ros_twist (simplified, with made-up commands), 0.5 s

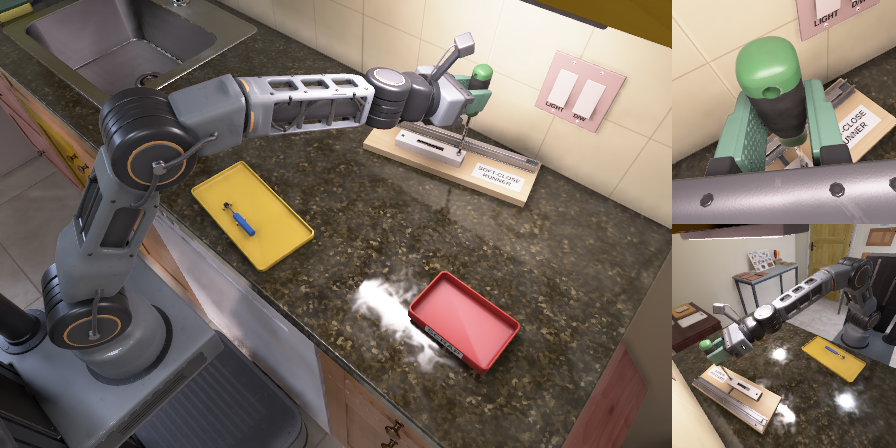R 712 -253 184, 88 -36 -30, -39 -92 -1, 30. Base. Camera 91 -520 686, 42 42 -80, 67 -74 -3

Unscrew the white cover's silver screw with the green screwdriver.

twist: {linear: {x: 0.001, y: 0.000, z: 0.000}, angular: {x: -0.03, y: 0.01, z: 1.32}}
gripper: {position: 0.000}
cmd_vel: {linear: {x: 0.000, y: 0.000}, angular: {z: 0.000}}
